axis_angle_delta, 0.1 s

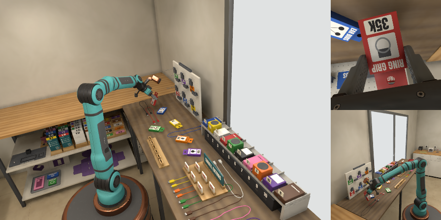R 587 469 904, 59 8 -81, -15 99 -1, 55. Camera 97 -1264 1759, 28 83 -48, 92 -37 -11

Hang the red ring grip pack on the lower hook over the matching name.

position: 4.0 0.9 1.3; rotation: 0.08 -0.87 -0.48 18.5; gripper: 5.1
